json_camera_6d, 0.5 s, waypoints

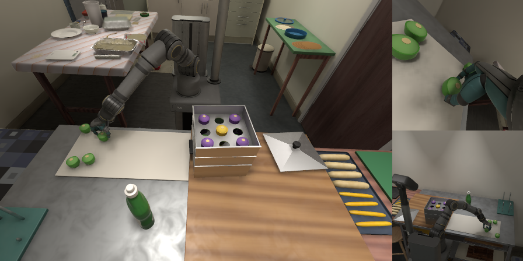R -432 20 827, -4 68 73, -98 -17 10, 27, tips 13 11 104, 13 65 105, 5 37 60. Base. Camera 1554, 4 -68 -73
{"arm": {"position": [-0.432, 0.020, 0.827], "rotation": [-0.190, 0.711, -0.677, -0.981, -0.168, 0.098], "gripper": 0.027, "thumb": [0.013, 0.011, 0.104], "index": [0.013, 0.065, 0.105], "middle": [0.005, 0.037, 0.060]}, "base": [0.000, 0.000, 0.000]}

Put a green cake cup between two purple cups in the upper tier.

{"arm": {"position": [-0.383, -0.025, 0.760], "rotation": [-0.116, 0.721, -0.683, -0.992, -0.115, 0.047], "gripper": 0.012, "thumb": [0.013, 0.019, 0.103], "index": [0.013, 0.058, 0.104], "middle": [0.005, 0.037, 0.056]}, "base": [0.000, 0.000, 0.000]}
